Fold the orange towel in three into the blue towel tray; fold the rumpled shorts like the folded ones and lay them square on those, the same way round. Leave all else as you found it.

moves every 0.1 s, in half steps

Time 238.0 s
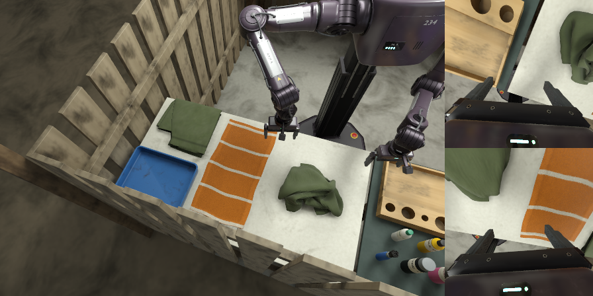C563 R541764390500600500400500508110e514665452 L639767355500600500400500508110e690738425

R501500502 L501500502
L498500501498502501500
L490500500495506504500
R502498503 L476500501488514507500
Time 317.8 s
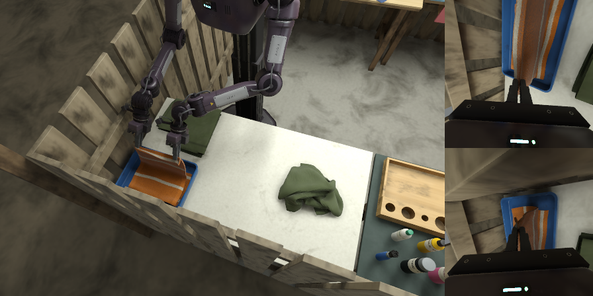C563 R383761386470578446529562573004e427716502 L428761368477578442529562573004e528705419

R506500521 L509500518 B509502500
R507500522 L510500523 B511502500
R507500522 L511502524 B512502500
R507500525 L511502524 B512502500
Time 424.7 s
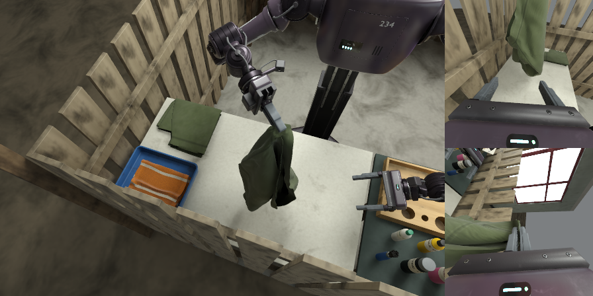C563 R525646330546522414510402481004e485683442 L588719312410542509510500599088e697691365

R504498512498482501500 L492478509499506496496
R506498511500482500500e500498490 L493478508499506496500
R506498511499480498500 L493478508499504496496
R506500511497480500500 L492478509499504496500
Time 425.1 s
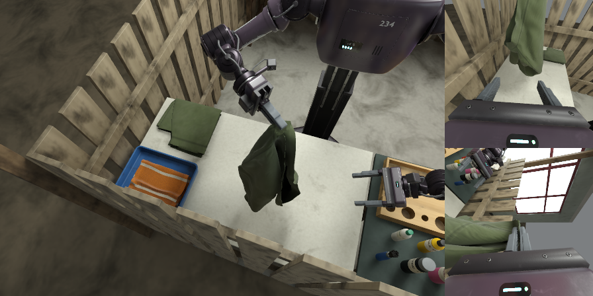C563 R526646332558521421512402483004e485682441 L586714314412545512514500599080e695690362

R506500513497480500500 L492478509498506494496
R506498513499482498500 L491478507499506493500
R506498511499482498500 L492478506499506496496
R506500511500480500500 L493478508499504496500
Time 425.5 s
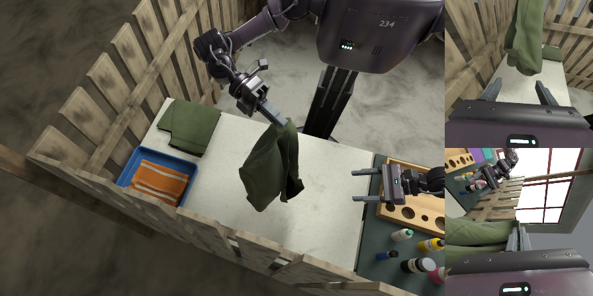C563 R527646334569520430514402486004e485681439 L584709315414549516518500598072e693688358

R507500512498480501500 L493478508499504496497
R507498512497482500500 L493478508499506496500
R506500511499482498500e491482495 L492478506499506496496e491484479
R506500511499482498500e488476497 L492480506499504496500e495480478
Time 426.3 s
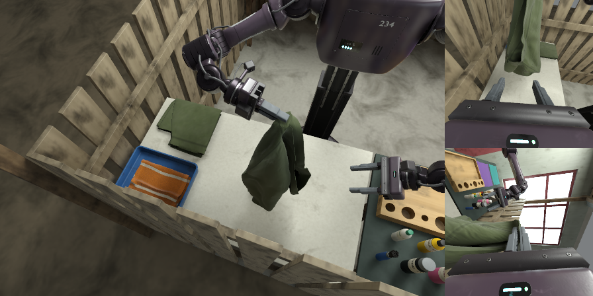C563 R529646338585518450516402491004e481672437 L580700317419555520525500597059e690681351

R503500508499486498500e493480495 L495484504499504498500e496482485
R505498509499488498500e492480493 L497484505499504496500e496482485
R505498509499488498500e493480495 L496486508499504496495e494482487
R505498509499490498500e495480494 L496488508e497484490
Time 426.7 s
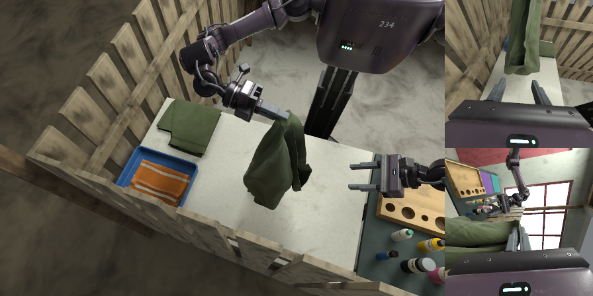C563 R529646339589517459516401493004e479668436 L579697318421557522527500596054e689677348

R503498508498492501500e495484494 L497490505499502498500e498486491
R504500505e498490494 L500494503e499490493
R502498503500498500500e499496496
hold
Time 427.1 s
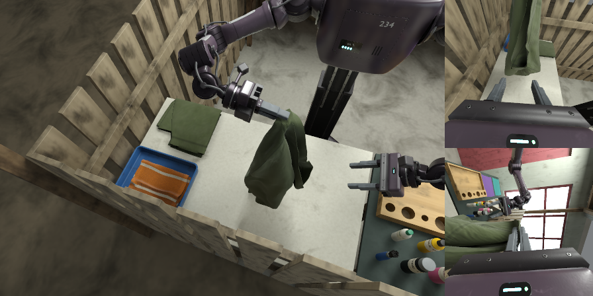C563 R530646339591517461516402493004e478666435 L578696318421558523528500596054e689675347

hold
hold
hold
R502500503
hold
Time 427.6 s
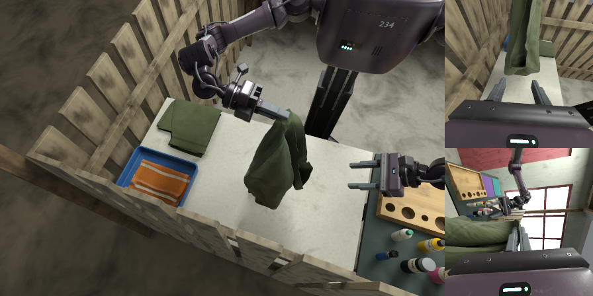C563 R530646339591518461516402493004e478666435 L578696318421557523528500596054e689675347

hold
hold
hold
hold
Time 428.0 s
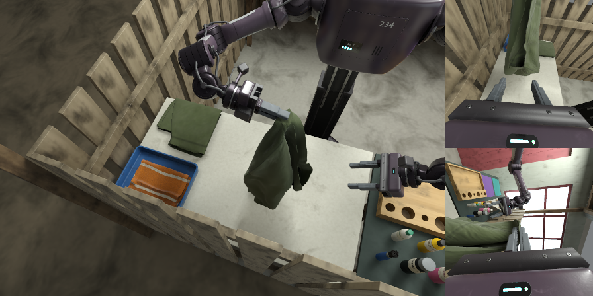C563 R530646339591518461516402493004e478666435 L578696318421557523528500596054e689675347

hold
hold
hold
hold
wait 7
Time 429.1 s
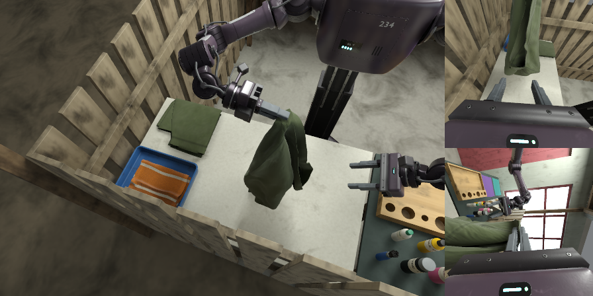C563 R530646339591518461516402493004e478666435 L578696318421557523528500596054e689675347

hold
hold
hold
hold
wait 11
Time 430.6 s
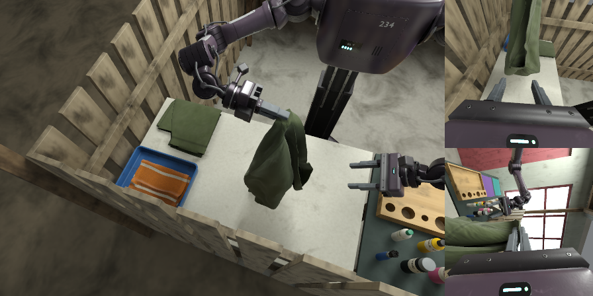C563 R530646339591518461516402493004e478666435 L578696318421557523528500596054e689675347

hold
hold
L495502507496504501500
L490506510491508502500
L486510511490510503500
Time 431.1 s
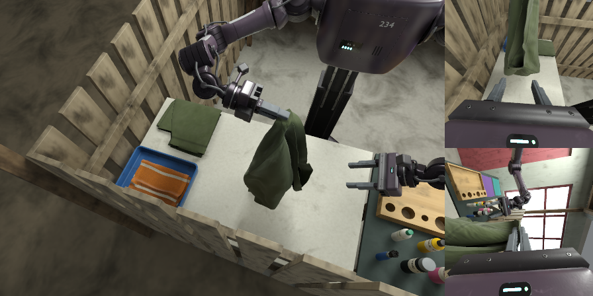C563 R530646339591518461516402493004e478666435 L577697319422558523531504595054e689675346

L484512512488510501497
L481514515486512501500
L480514516484514502500
L480516516484514505500
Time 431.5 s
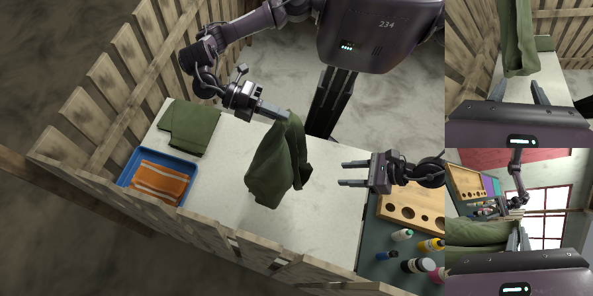C563 R530646339591518461516402493004e478666435 L573700321423559524539514591051e686676345

L480516516484514505500
L478516517482516504500
L478516517482516504497
L477514516482516504500
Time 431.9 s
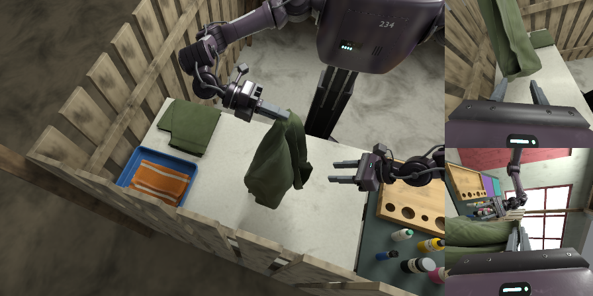C563 R530646339591518461516402493004e478666435 L567703325424560526549526583048e682677344

L477516516482516504500
L478514517484516505500
L481514515485514504500
L483512514487512503500
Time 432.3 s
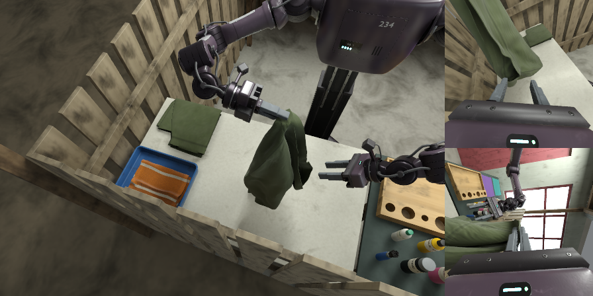C563 R530646339591518461516402493004e478666435 L562707327425561527557538573048e678678343

L484512515487512503500
L486510511488510504500
L489508509491508502500
L495506507496504501500
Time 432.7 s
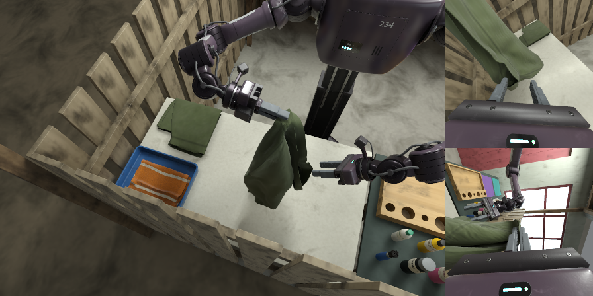C563 R530646339591518461516402493004e478666435 L559709330426562528562545564048e675678342

hold
hold
hold
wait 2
L504500502
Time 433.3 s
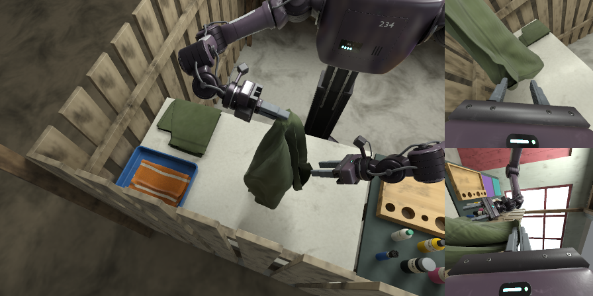C563 R530646339591518461516402493004e478666435 L558709330426561528562545564048e675678342

hold
hold
hold
L497504502500500500497
L494508505
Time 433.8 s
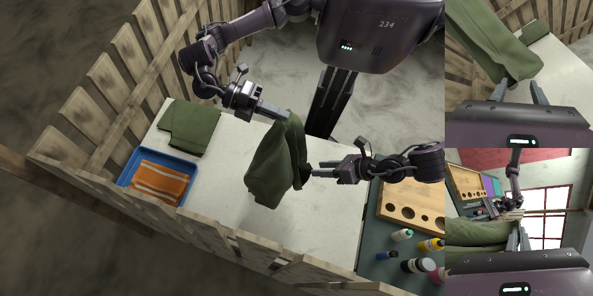C563 R530646339591518461516402493004e478666435 L558710330426561528562545564048e675678342

L489510506
L488514507
L485516510
L485516510
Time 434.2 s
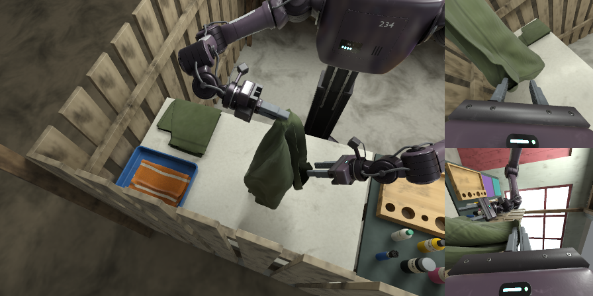C563 R530646339591518461516402493004e478666435 L555713331426562528562545564045e673680342

L486514508
L486514508
L486516508
L486516508
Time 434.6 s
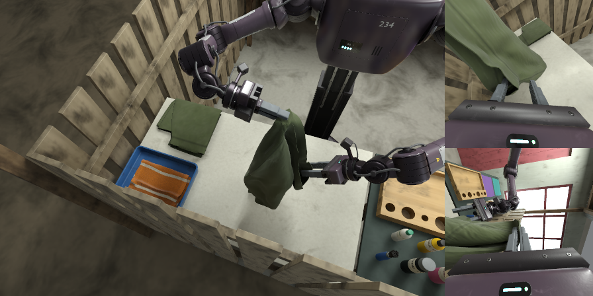C563 R530646339591518461516402493004e478666435 L552716332426562528562545564045e670681342

L488512507
L491508505
hold
L502502503
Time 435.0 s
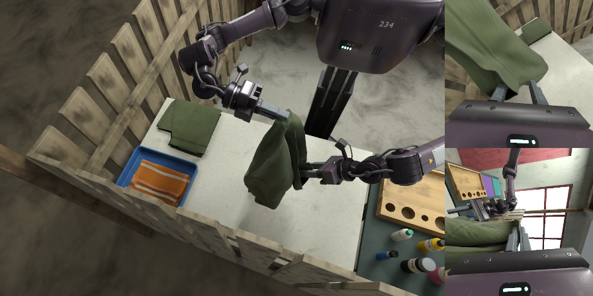C563 R530646339591517461516402493004e478666435 L549718333426562528562545564045e668682343

L502500503498500501483
hold
hold
hold
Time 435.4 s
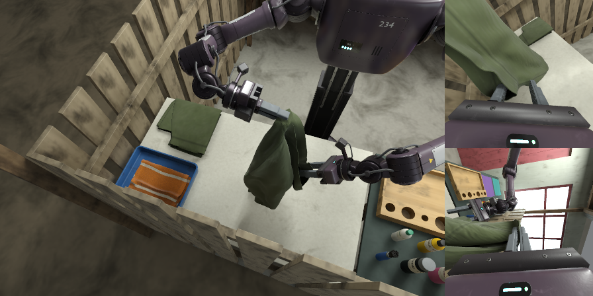C563 R530646339591518461516402493004e478666435 L549718333426561528562546564042e668682343

hold
hold
L503500500500500500484
hold
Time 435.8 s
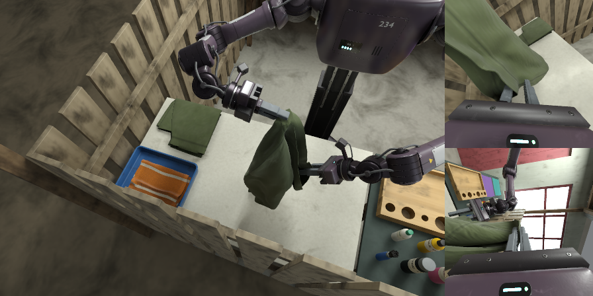C563 R530646339591517461516402493004e478666435 L549718333426561528562546564014e668682343

L502500503
hold
hold
hold
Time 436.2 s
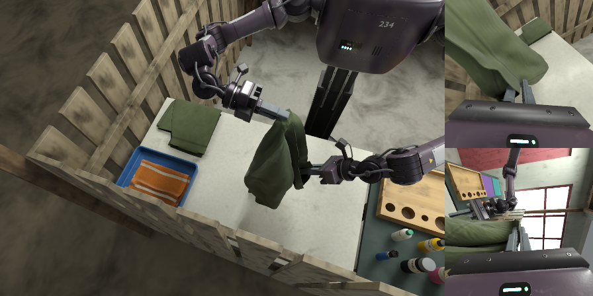C563 R530646339591517461516402493004e478666435 L549718333426561528562546564012e669682343

hold
hold
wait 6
L501500502500500500494
L501500502500500500494
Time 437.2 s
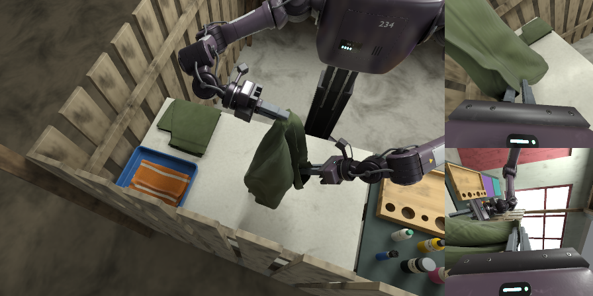C563 R530646339591518461516402493004e478666435 L549718333426561528562545564012e668682343

L502500503500502500494
hold
L501500502500500500495
hold
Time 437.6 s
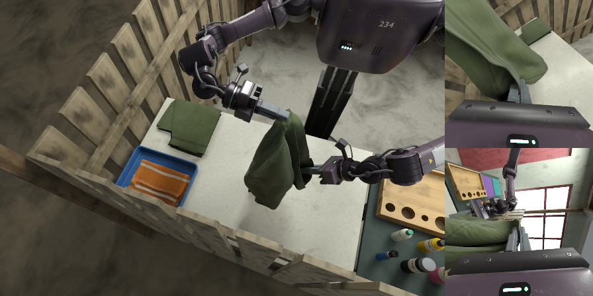C563 R530646339591518461516402493004e478666435 L549718333426561529563545564002e668682343

hold
hold
hold
hold
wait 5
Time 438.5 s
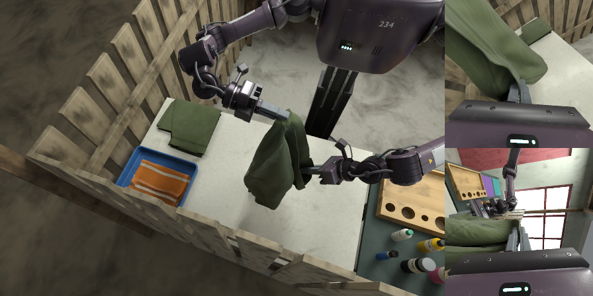C563 R530646339591518461516402493004e478666435 L549718333426561528562545564002e668682343

hold
hold
hold
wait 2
R500500503503504498500 L509488498491500505500
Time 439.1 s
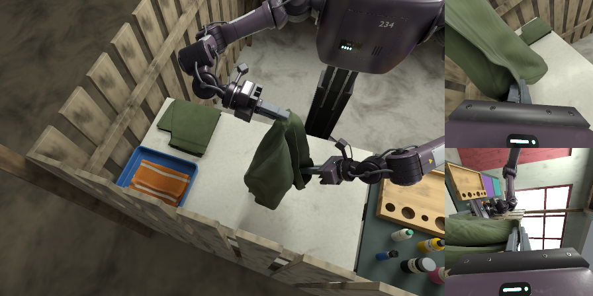C563 R530646339591518461516402493004e478666435 L549718333426561528562545564002e668682343

R497500502509508495500 L512478493482500509500
R495500504512510496500 L515474490479500512500
R494498502512508496500 L515474490477502510500
R494500499512508493500 L514474492479502509500
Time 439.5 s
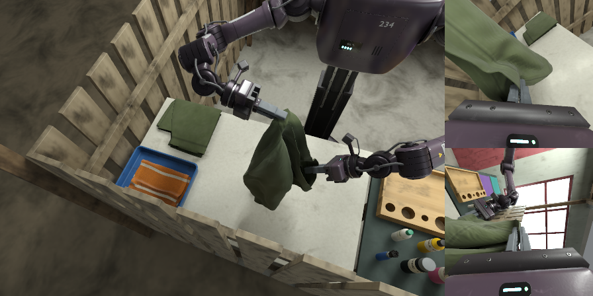C563 R528646339589518457512402484004e478667437 L552713331422560520559559555002e674681344

R493502501512510493500 L513476490479500509500
R494502502512510496500 L513476490477500510500
R494500502512510496500 L513474490476500509500
R493500501512510493500 L513474490475500507500
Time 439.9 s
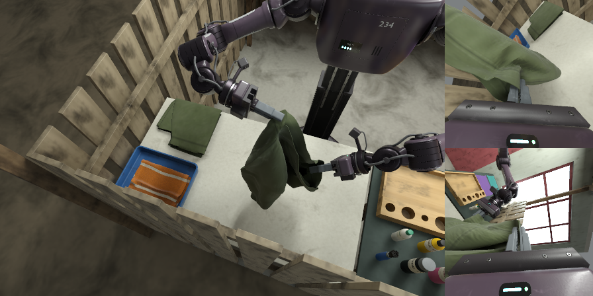C563 R526646339586519452506404474004e479668439 L554707328419557510555571544002e680680345

R491500502512510493500 L511474491477500506500
R491500502512510493500 L513474490477500506500
R491502502512510493500 L513474490477500506500
R493502501512510493500 L513476490477500506500
